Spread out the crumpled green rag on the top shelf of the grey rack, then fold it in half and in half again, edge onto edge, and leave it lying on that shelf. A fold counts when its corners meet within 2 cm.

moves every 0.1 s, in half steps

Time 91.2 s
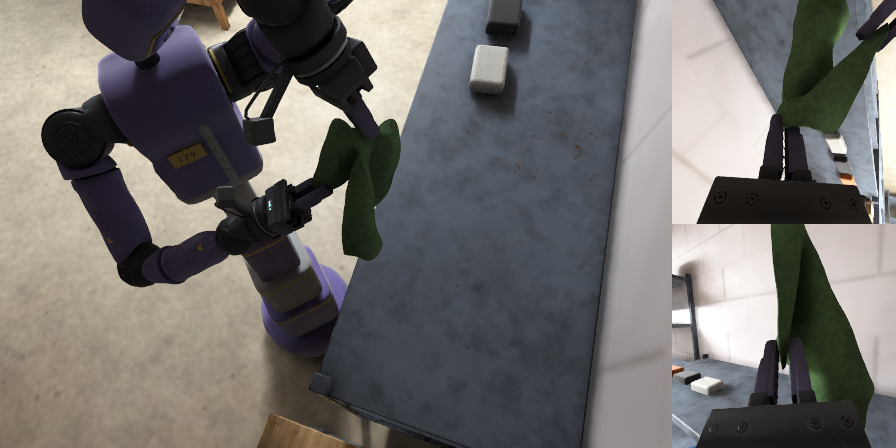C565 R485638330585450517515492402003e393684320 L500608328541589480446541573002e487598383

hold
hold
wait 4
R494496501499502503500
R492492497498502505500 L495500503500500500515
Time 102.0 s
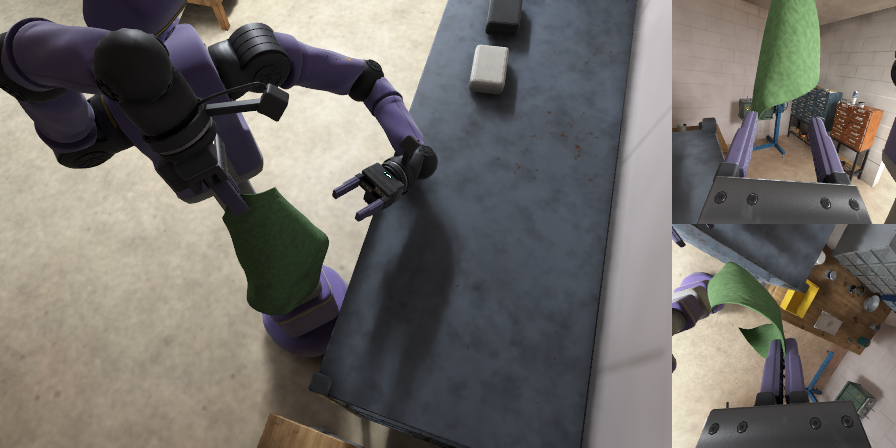C565 R462615309527592472528465411002e402591348 L488667335429466439435500576047e496681415

hold
hold
hold
hold
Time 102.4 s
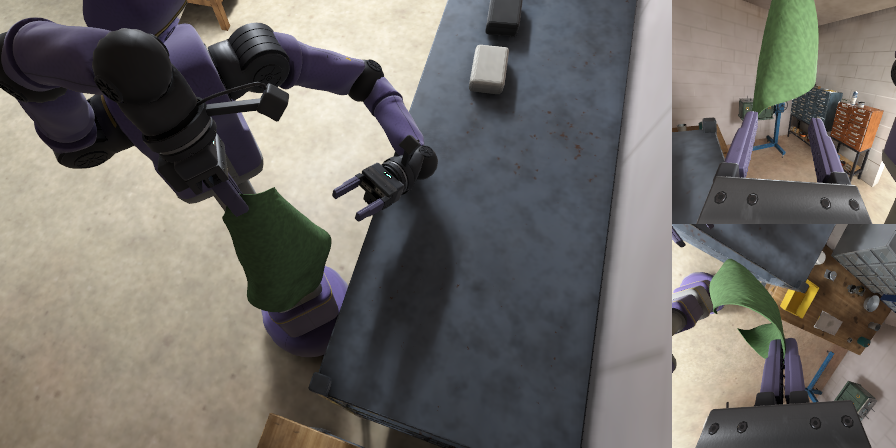C565 R462615309527592472528465411002e402591348 L488667335429466439435500576047e496681415

hold
hold
hold
hold
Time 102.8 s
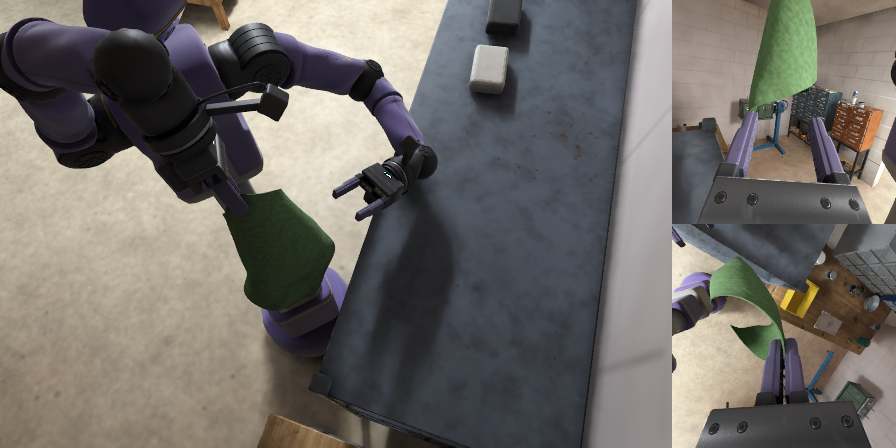C565 R462615309527592472528465411002e402591348 L488667335429466439435500576047e496681415

hold
hold
hold
hold
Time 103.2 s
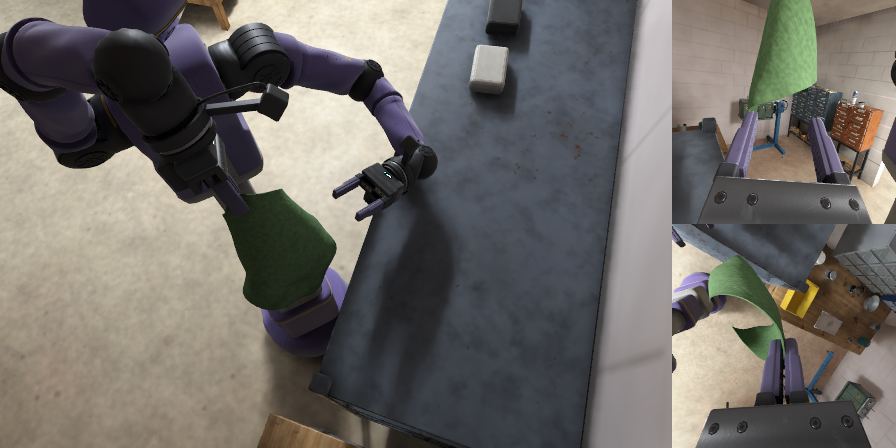C565 R462615309527592472528465411002e402591348 L488667335429466439435500576047e496681415

hold
hold
hold
hold
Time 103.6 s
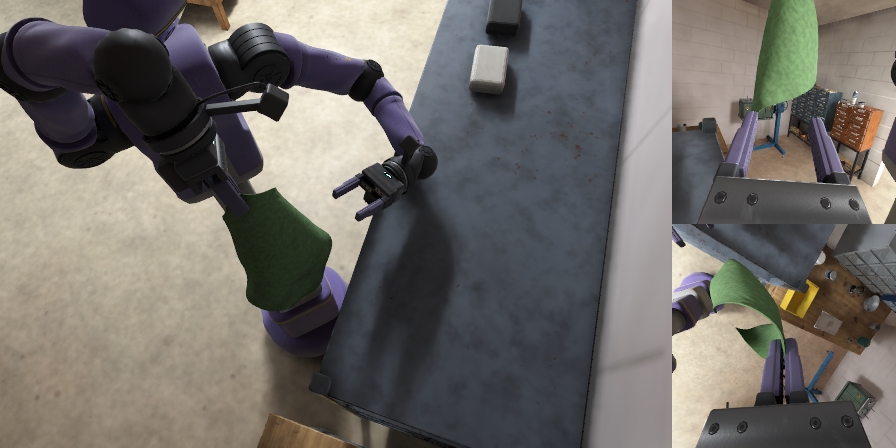C565 R462615309527592472528465411002e402591348 L488667335429466439435500576047e496681415

hold
hold
hold
hold
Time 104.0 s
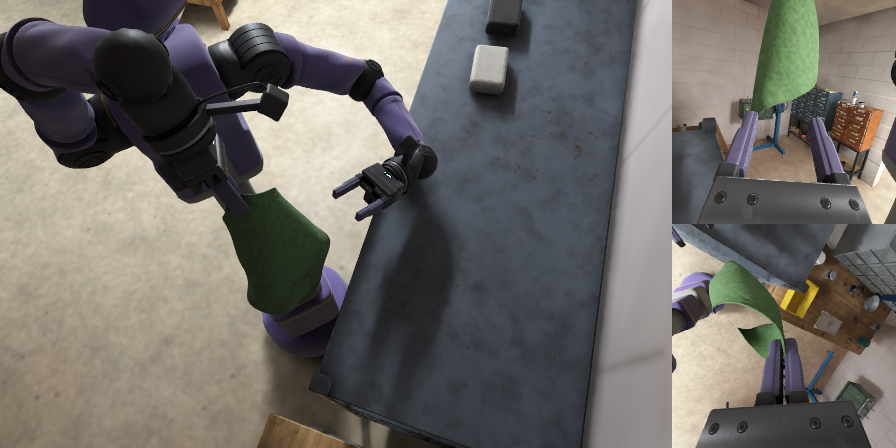C565 R462615309527592472528465411002e402591348 L488667335429466439435500576047e496681415

hold
hold
hold
hold
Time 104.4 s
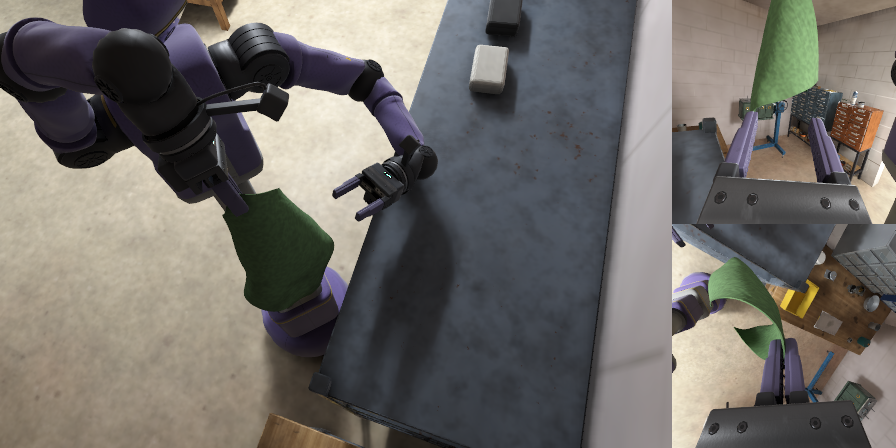C565 R462615309527592472528465411002e402591348 L488667335429466439435500576047e496681415

hold
hold
hold
R492502502500504500500 L494498501
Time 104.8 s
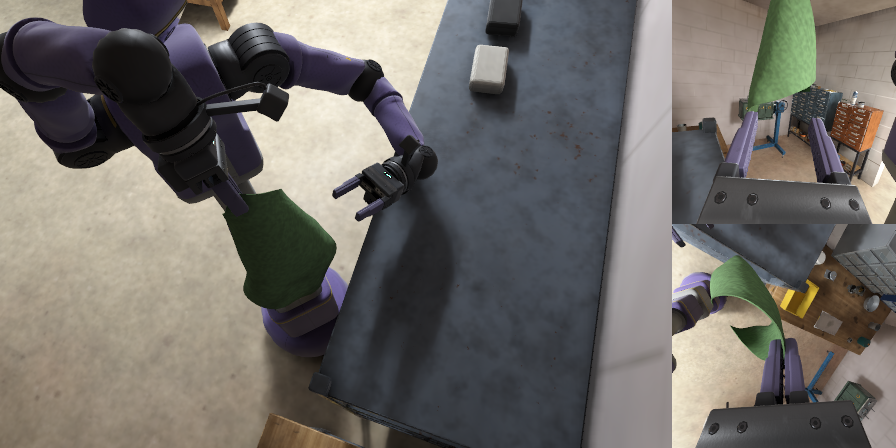C565 R462615309527592472528465411002e402591348 L488667335429466439435500576047e496681415

R491504500500512500500 L492498497501498497500e497506495
R488506497500520500500e506504495 L490500494504496494500e496508495
R484510494500528500500e505504491 L489502492505494493500e496506495
R483512493499532498500e505506493 L489502490505492493500e496506497
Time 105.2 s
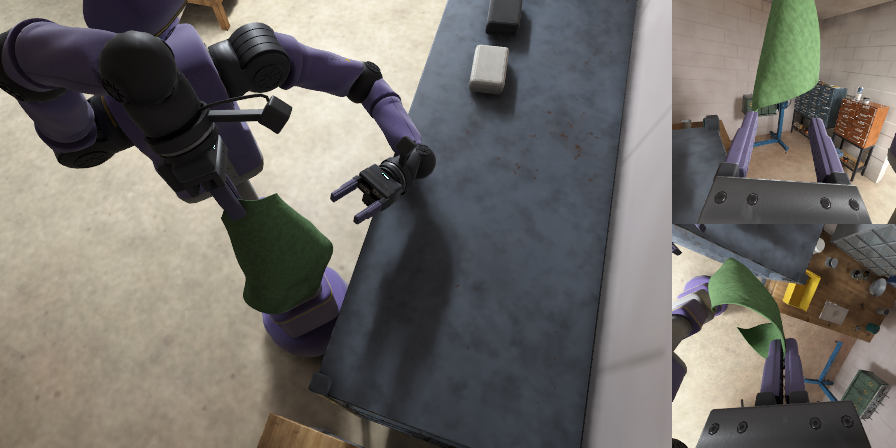C565 R460617308522592469515465407002e401591348 L487667334429470436433500574047e495682415

R483512493497534499500e508506494 L486500489505492493500e496504497
R484510494498534501500e513506494 L486500489505492493500e498504496
R484512494500534500500e514508491 L489502490505492491495e498504496
R484512494500536500500e514510491 L489502490505494491500e500504496
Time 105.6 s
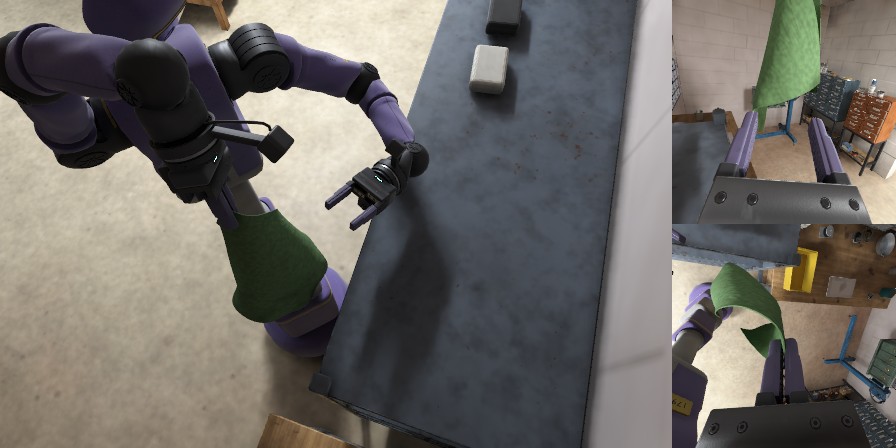C565 R458620306513592463490465407002e402591347 L485668331432477431428501570047e494683415

R483512493500536500500e515510490 L488500488505494493500e499502494
R483512493500534500500e514510489 L488500488505492493500e498502496
R482512495500534500500e514512487 L488502488505492493500e498502496
R482512495500534500500e514512487 L489502490505492493500
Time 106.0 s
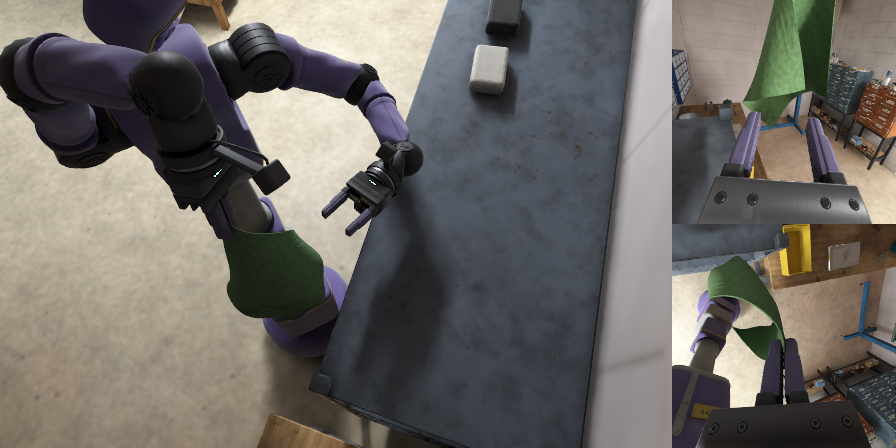C565 R455622305502592461466465413002e403593345 L483668328435483426425503566042e493683415

R482512495499534498500e515514486 L489500490505492493500
R485510496499536498500e517516485 L489502490505492493500
R485510496500536500500e519516484 L487502491505494491495
R482512495500534500500e519516484 L486502489505494491500
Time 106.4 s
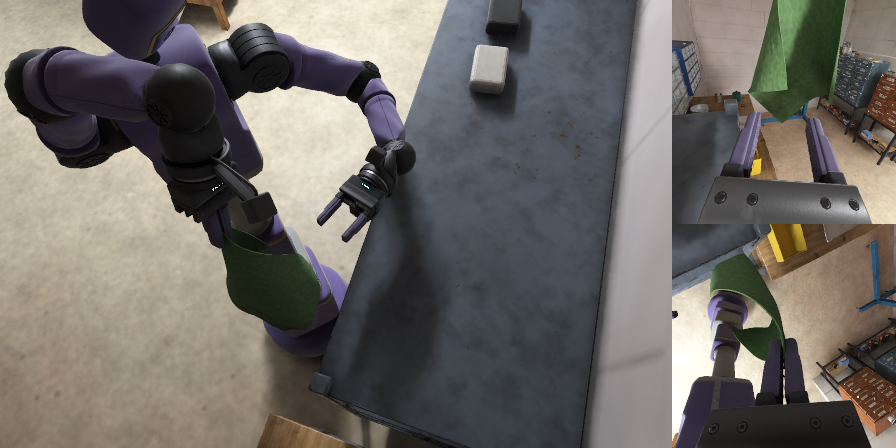C565 R453625303494592462446465424002e405595342 L482669325438489422422504562042e495682415

R482514495500534500500e516518483 L487502486505492493500
R482512495500534500500e518520482 L483502484507492492500
R483512497500534500500e518520482 L482502482506492490500
R483512497500534500500e518522482 L482502482505492491500
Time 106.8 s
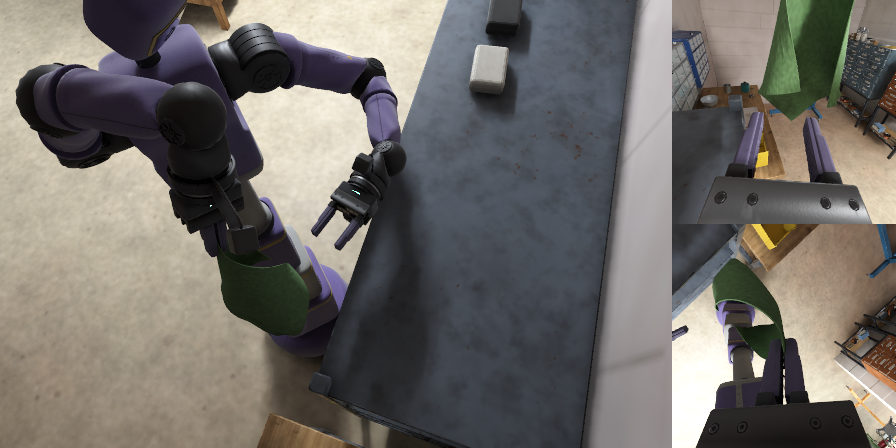C565 R451627302484592465428465441002e407597339 L479670321442497419419506558037e497679415

R483512497500534500500e518522482 L481502483505492491500
R483512497498536501500e518524482 L481502483507492492500
R483512497500536500500e518524482 L481502483507492492500
R483514497500534500500e519524484 L480502481506490490500
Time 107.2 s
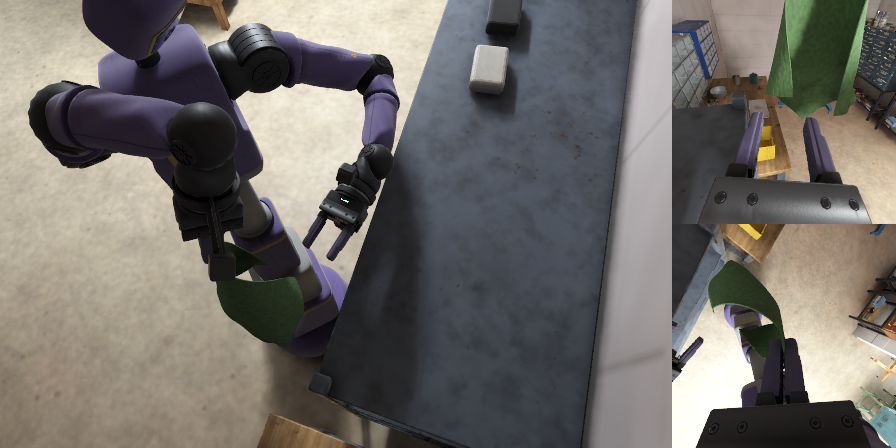C565 R448630300475592471414464462002e410601335 L476671317447504415416509553037e501674412

R483514497500534500500e518526487 L480502481506490490500
R484512499500534500500e518526487 L480502481506492490500
R484512499500534500500e519528489 L481502483506492490500
R484512499500534500500 L480502485507494492500
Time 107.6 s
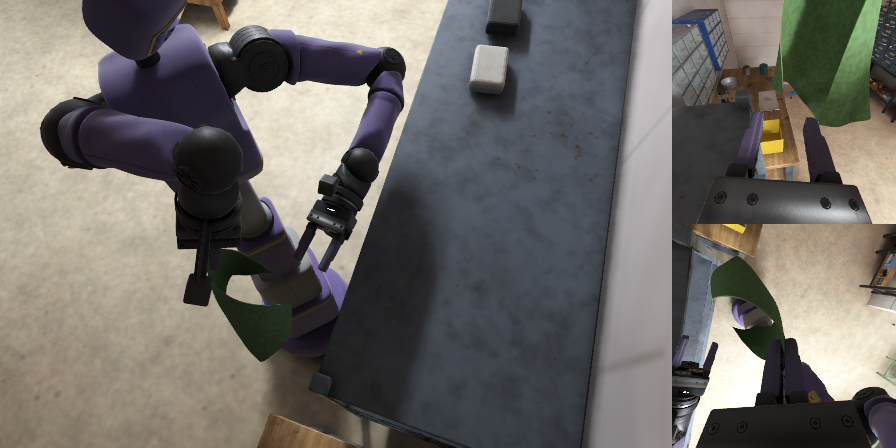C565 R446633299467592480407465489002e412605333 L472672311454513412413513547037e506666408

R484512499497530499500 L476500483505494493500
R485508501497522499500 L468498480505494491500e482552467
R486506502500514500500e514512502 L478498482505492491493e461582470
R489504505500508500500e516512506 L491502491505490496500e465564479
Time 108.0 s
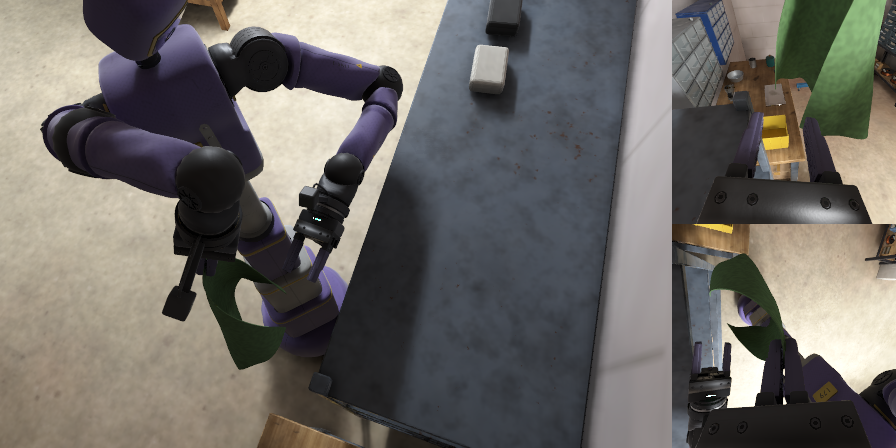C565 R445635298464592485407464506002e414607332 L468672306460519410411517543037e503675402

R492500506 L494502496503494496500e480534485
hold
hold
hold
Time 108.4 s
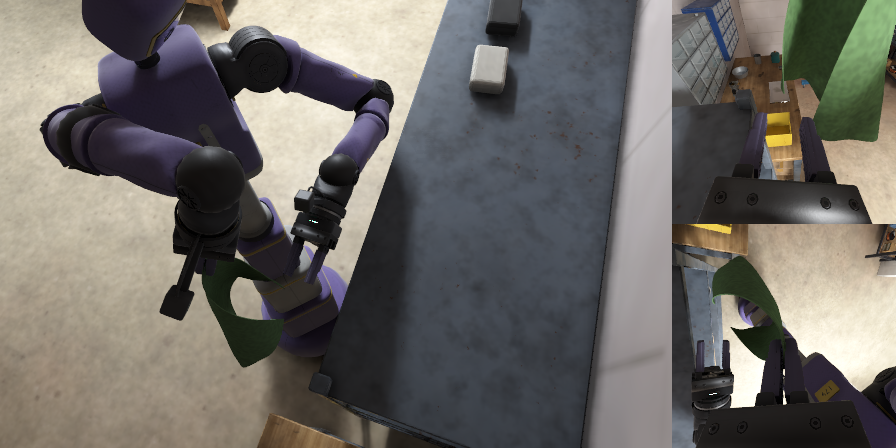C565 R445635298464592485407465507002e414607333 L468672306462521410411517541030e500679401

hold
hold
hold
hold
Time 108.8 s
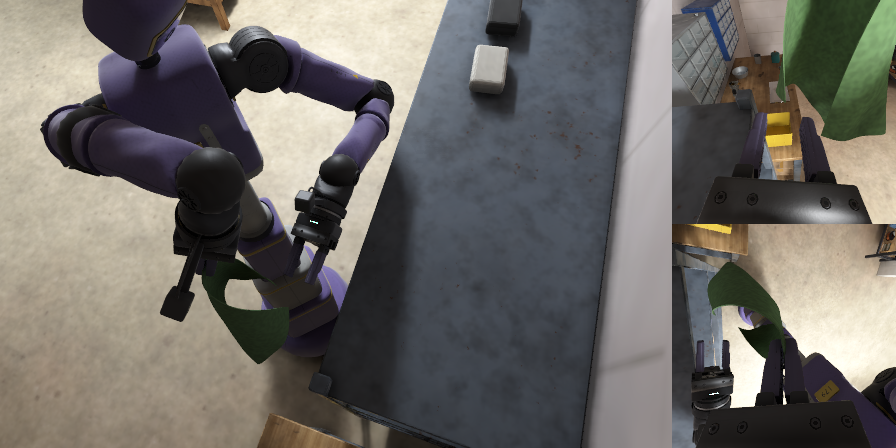C565 R445635298464592486407465507002e414607333 L468672306462521410411518541030e500679400

hold
hold
hold
hold
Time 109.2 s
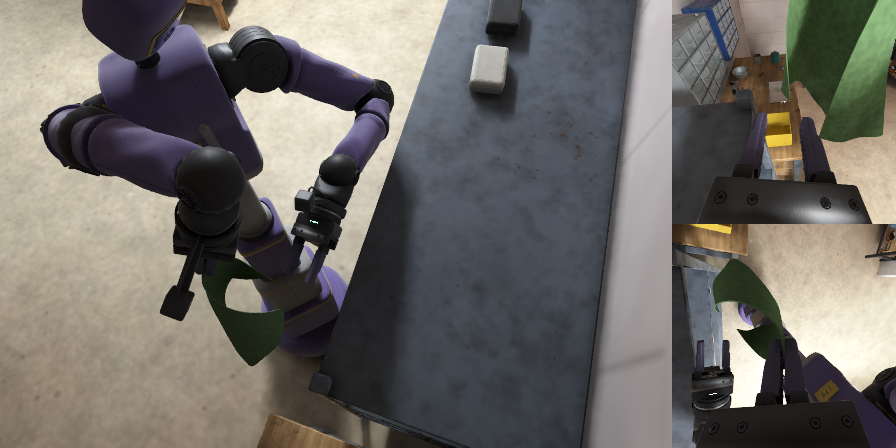C565 R445635298464592486407465507002e414607333 L468672306462521410411517541030e500679401

R489504505
hold
hold
hold
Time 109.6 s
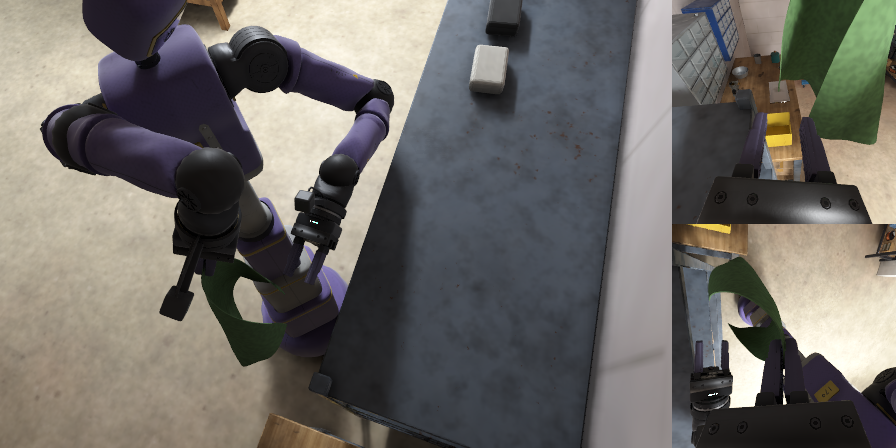C565 R444635298464592486407465507002e413606333 L468672306462521410411518541030e500679400

hold
hold
hold
hold
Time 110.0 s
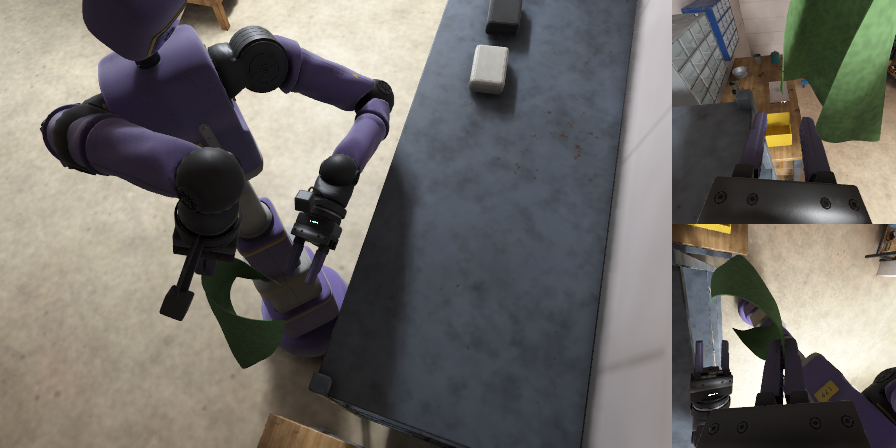C565 R444635298464592486407465507002e414607333 L468672306462521410411517541030e500679400

R491502504
hold
hold
hold
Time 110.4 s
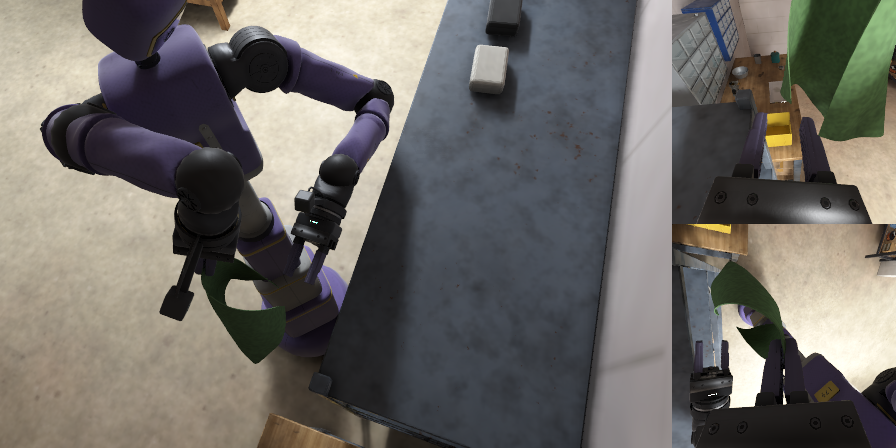C565 R444635298464592486407465507002e413606333 L468672306462521410411518541030e500679400

hold
hold
hold
hold
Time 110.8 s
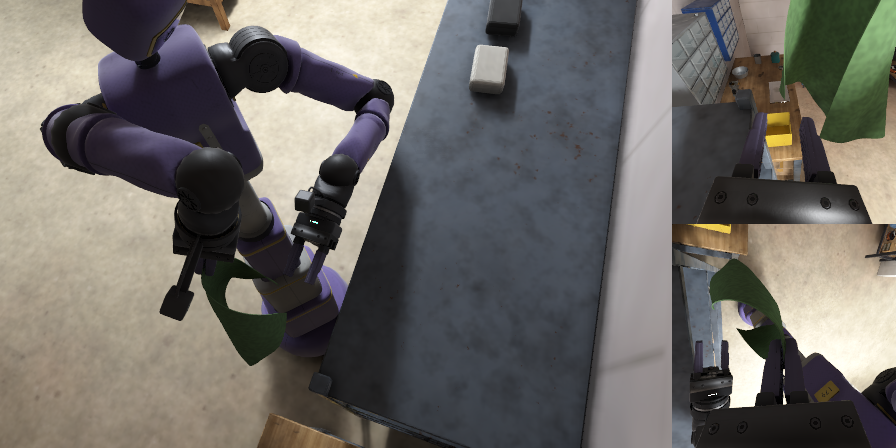C565 R444635298464592486407465507002e413606333 L468672306462521410411517541030e500679400

hold
hold
hold
hold
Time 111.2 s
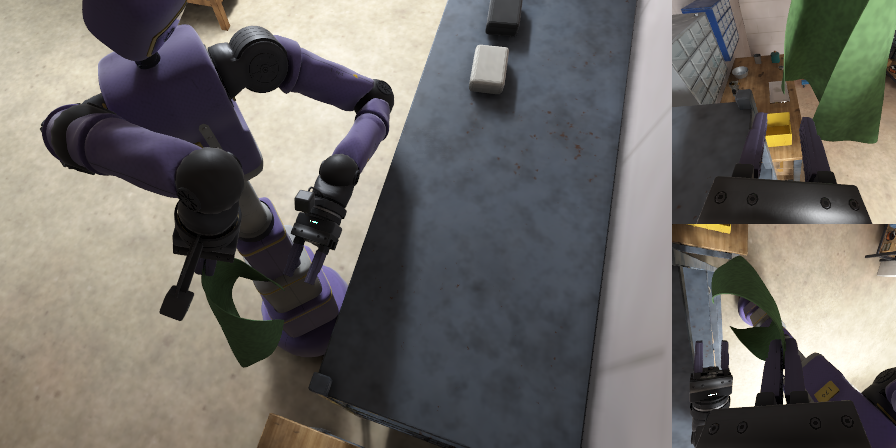C565 R444635298464592486407465507002e413606333 L468672306462521410411518541030e500679400

hold
hold
hold
hold
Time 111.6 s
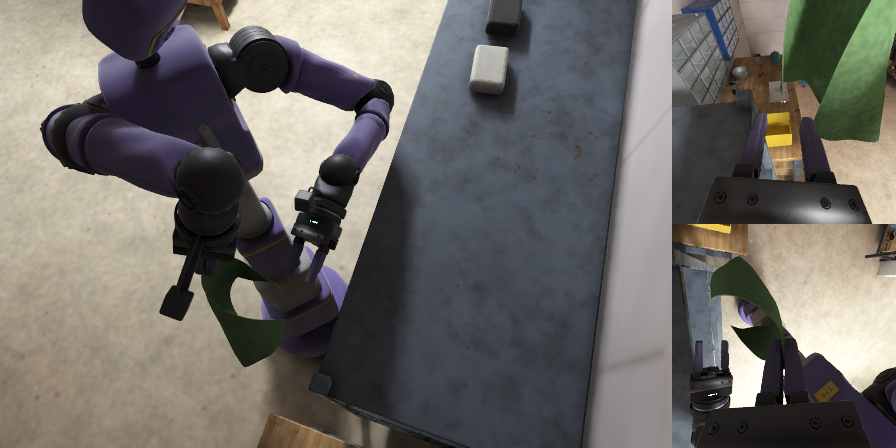C565 R444635298464592486407465507002e413606333 L468672306462521410411517541030e500679400

hold
hold
hold
hold
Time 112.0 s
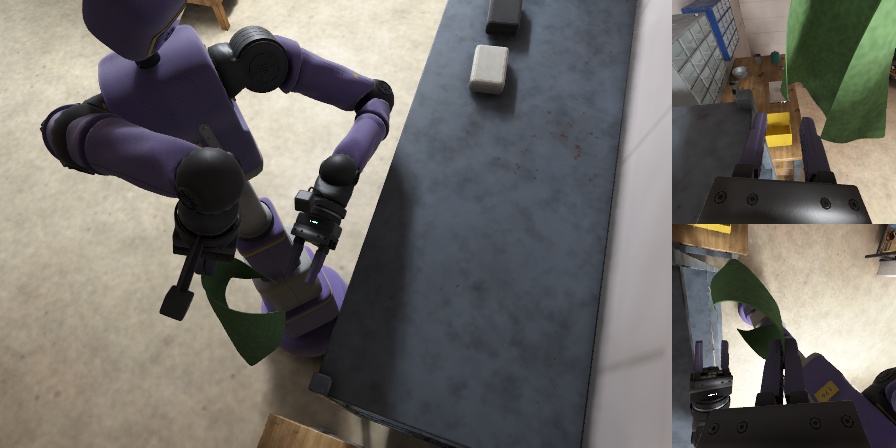C565 R444635298464592486407465507002e413606333 L468672306462521410411518541030e500679400

hold
hold
hold
hold
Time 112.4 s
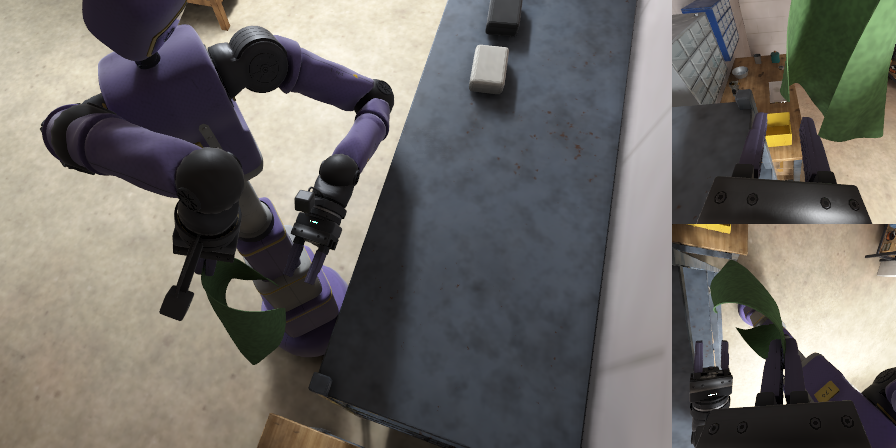C565 R444635298464592486407465507002e413606333 L468672306462521410411518541030e500679400

hold
hold
hold
hold
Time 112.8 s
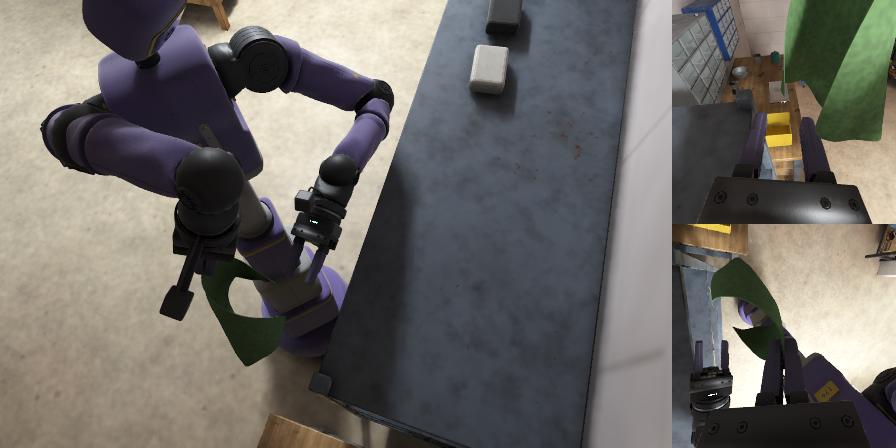C565 R444635298464592486407465507002e413606333 L468672306462521410411518541030e500679400

hold
hold
hold
hold
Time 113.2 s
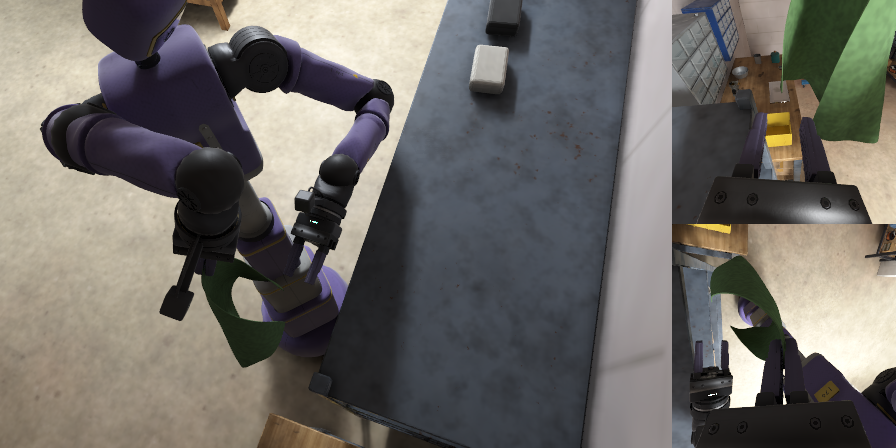C565 R444635298464592486407465507002e413606333 L468672306462521410411518541030e500679400

hold
hold
hold
hold
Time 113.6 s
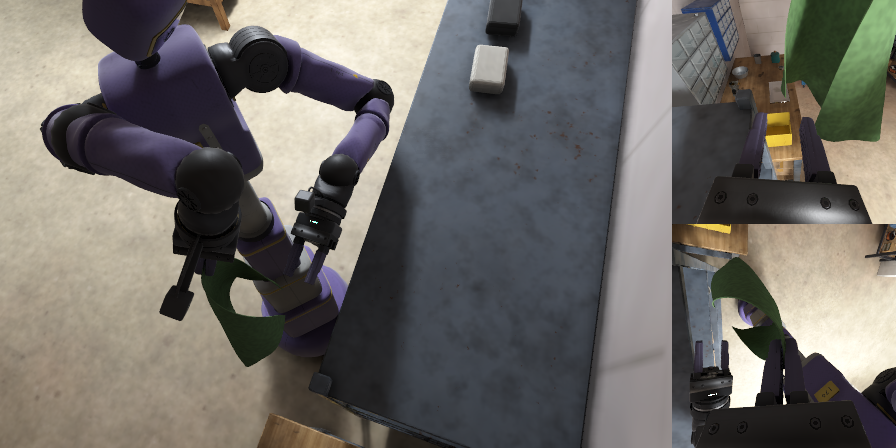C565 R444635298464592486407465507002e413606333 L468672306462521410411518541030e500679400

hold
hold
hold
hold
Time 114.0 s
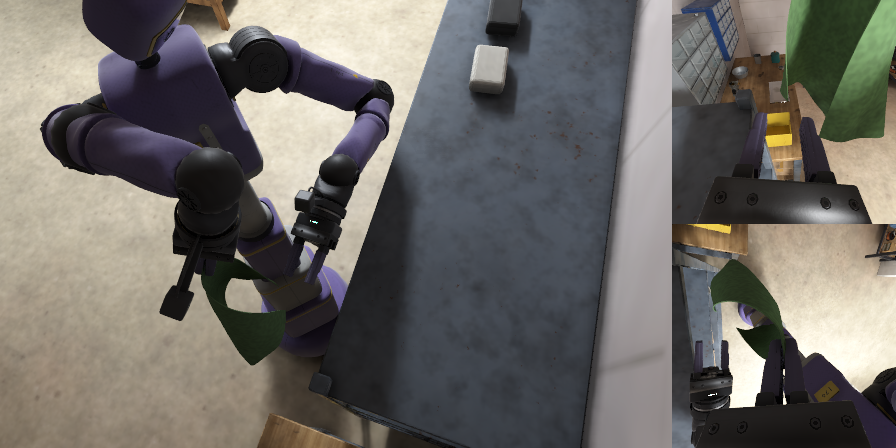C565 R444635298464592486407465507002e413606333 L468672306462521410411518541030e500679400

hold
L490500494502496504500
L486502485503494507500e476530474
L477506471503490512500e450556455
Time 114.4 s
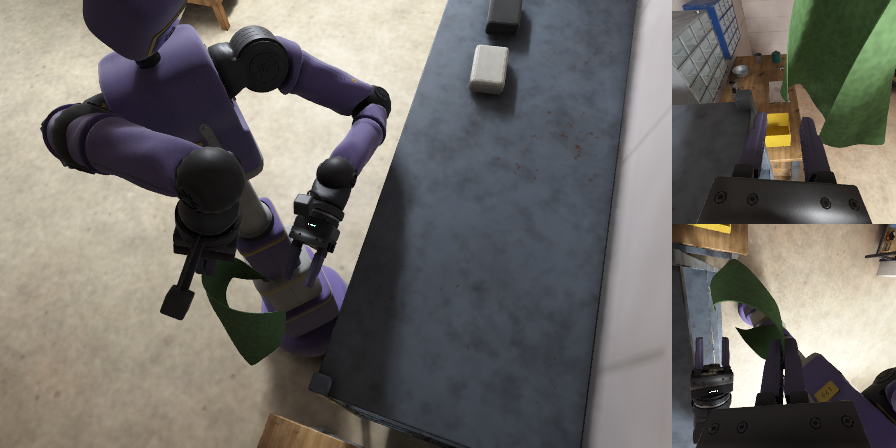C565 R444635298464592485407465507002e413606333 L467673304464521409409514539030e497682398

L472508460505488515500e428566443
L475508457506490513500e435548443
L477508458504492509500e452526450
L480508463e461516456
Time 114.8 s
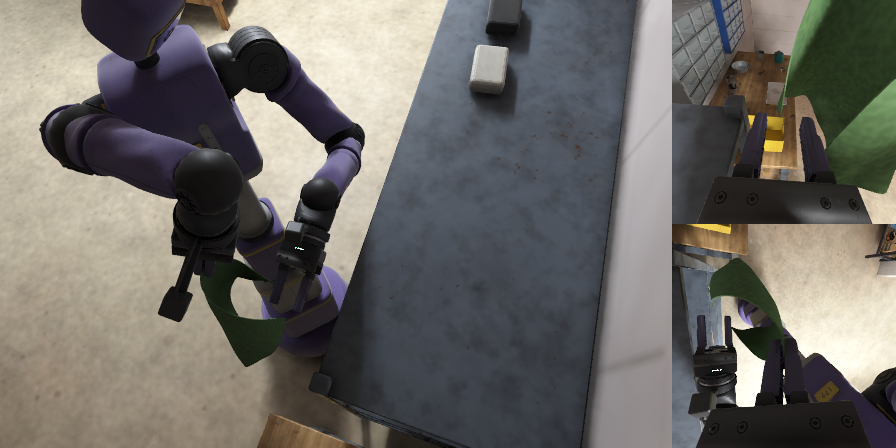C565 R444635298464592486407465507002e413606333 L462675294469521407406504533030e483693386

L485506469500498500504e467510463
L490504478e475506470
L491502486e481504478
L493500495
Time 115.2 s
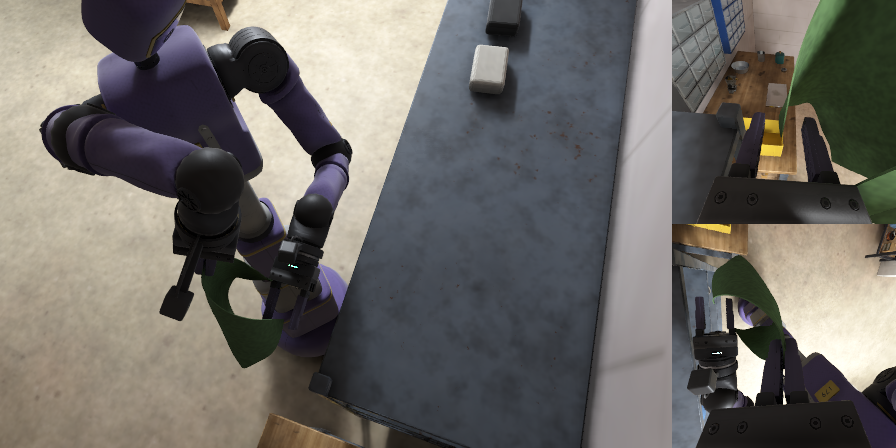C565 R444635298464592486407465507002e414606333 L460676288469521407405504532034e477695381

hold
hold
L496498502500500500483
hold
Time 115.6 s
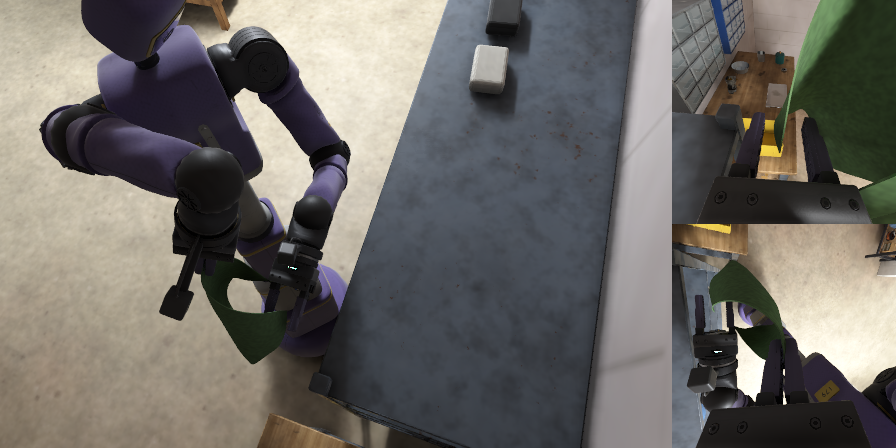C565 R444635298464592486407465507002e414606333 L460676288469521407405504532034e477695380

hold
hold
L495498503500500500483
hold
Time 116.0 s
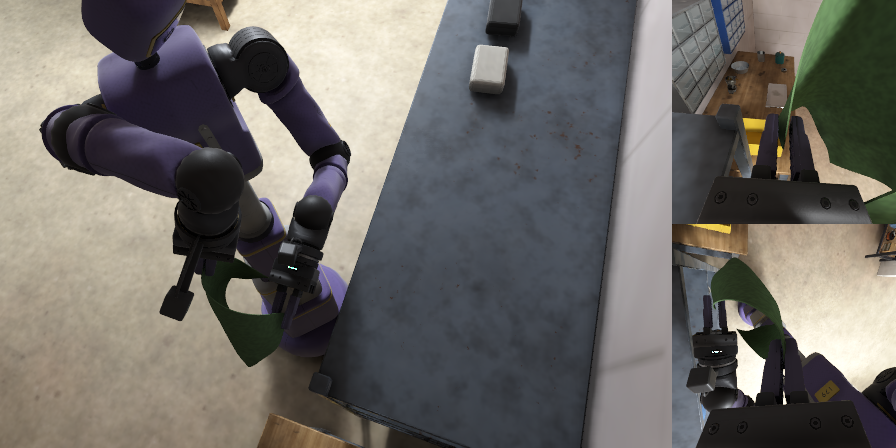C565 R444635298464592486407465507002e413606333 L460676288469521407405504532010e477695380

hold
hold
hold
hold
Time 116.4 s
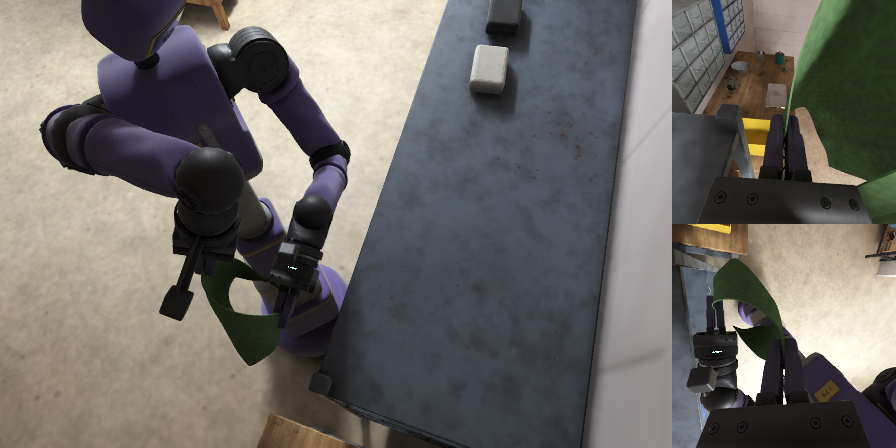C565 R444635298464592486407465507002e413606333 L460676288469521407405503532002e477695380

hold
hold
L499500503
hold
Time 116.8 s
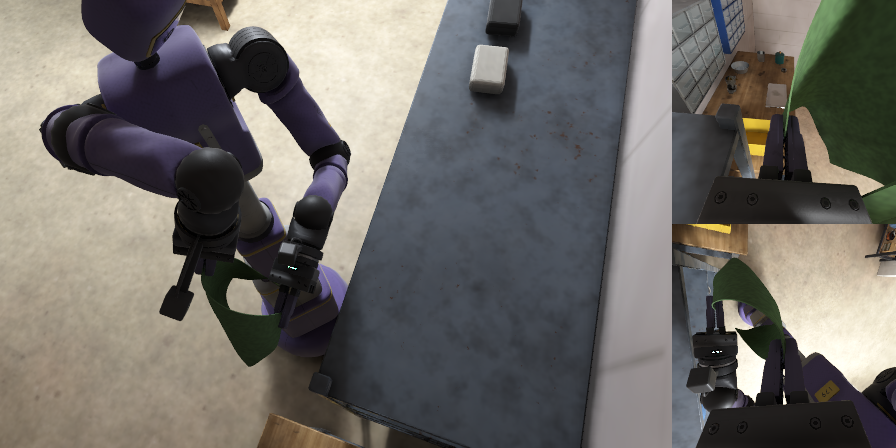C565 R444635298464592486407465507002e413606333 L460676288469521407405503532002e477695380

L496498502
hold
hold
hold
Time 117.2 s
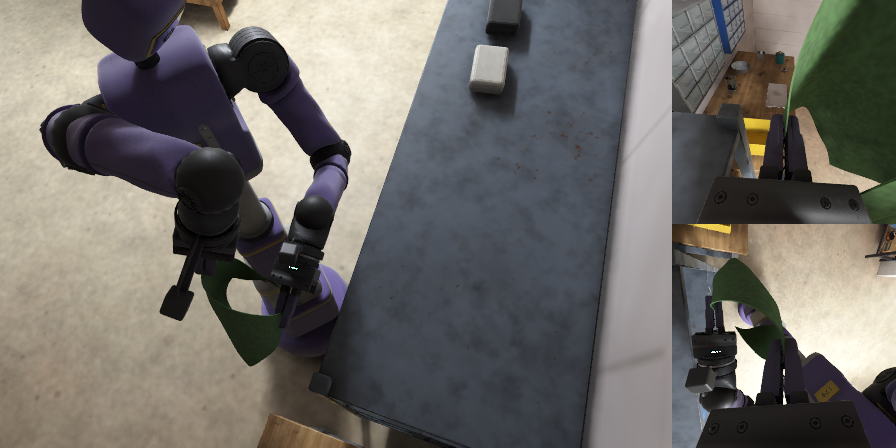C565 R444635298464592486407465507002e413606333 L460676288469521407405503532002e477695380

hold
hold
R495496503498496501500 L501492506498500496500
R496492502496490500500 L509484509499500494500e503496492
R498486501491482500500 L519474511501500488500e502494486
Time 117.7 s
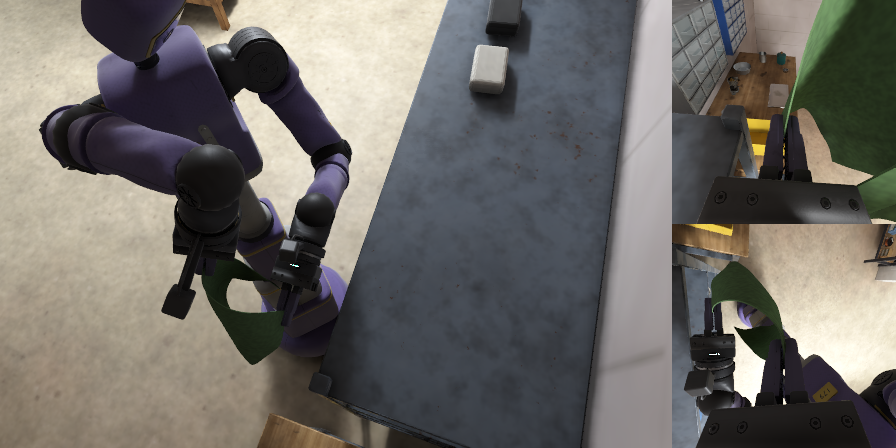C565 R445635298464592483407464504002e414606333 L462675289470521407405506532002e477695380

R499478498486474502500e496494502 L527466514501498484500e507490481
R501474497484470503500e496494500 L533458518499498480500e508488479
R503474496484470503500 L535456518501500479500e508484476
R506476495484470503500 L537456518501500479500e521478479
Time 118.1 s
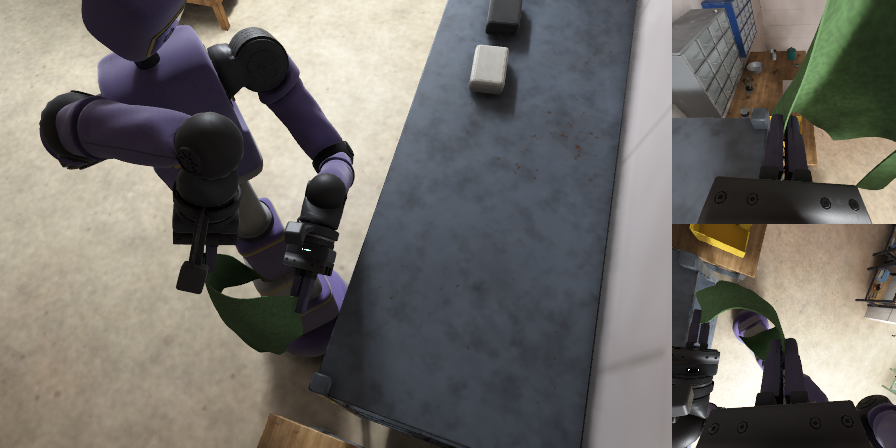C565 R447629297468588465408462488002e411603335 L470666292473526407407519532002e479693377

R509476496484468503500 L540456519501498479500e535470485
R512476497484468503500 L544454519500498482500e542466491
R513478496486470502500 L544454519500500482500
R515480495486468502500 L544454519501498479500
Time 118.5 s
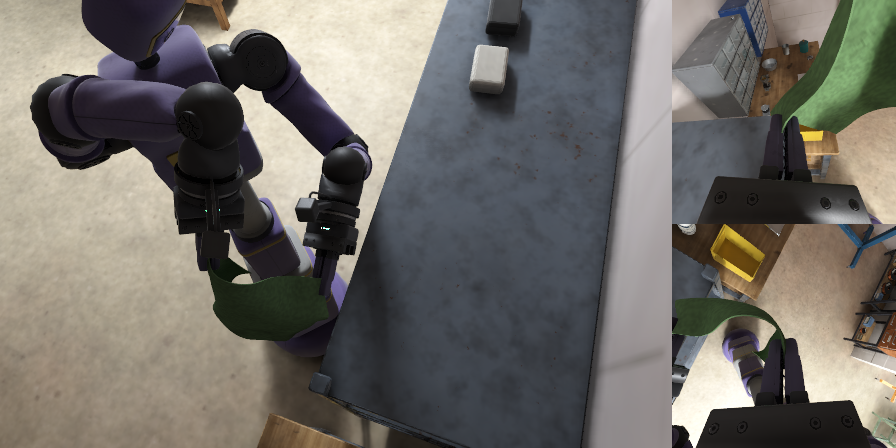C565 R450624295475583450413457474002e410600339 L479658295478529407410530531002e488686375

R517482494484468503500 L544454519501498479500
R517482494484470503500e498500496 L544454519499500480500
R520484495483468502500 L546456518499500480500
R522488494485468501500 L546456518501498479500
